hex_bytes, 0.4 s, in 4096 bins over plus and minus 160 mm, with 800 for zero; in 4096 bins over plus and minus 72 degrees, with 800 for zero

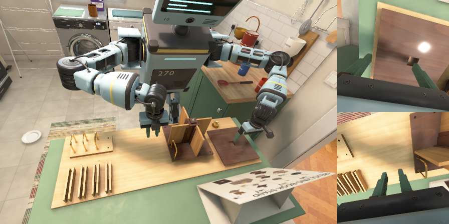R 3 566 430, 0 100 -1, 97 0 26, 28. L 517 677 534, 0 100 0, -97 0 -25, 104. Base. Camera 749, 9 70 71, 99 -13 0

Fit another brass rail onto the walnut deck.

9B339580E800800800BFC8008008008008008000E4800800800
